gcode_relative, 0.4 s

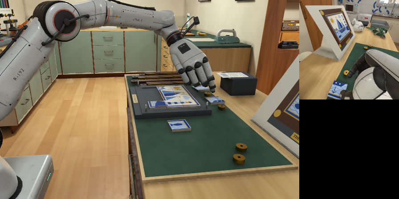R 748 258 79, 49 2 -87, 4 -100 0, 24, tips 21 35 176, 22 98 178, 9 62 106, -14 57 94, -30 55 84. Base. Camera 421 -563 346, 12 93 -36, 99 -13 1

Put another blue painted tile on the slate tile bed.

G91 G1 X6.2 Y2.0 Z-2.4 A0.0 B0.0 C0.0 S23.5
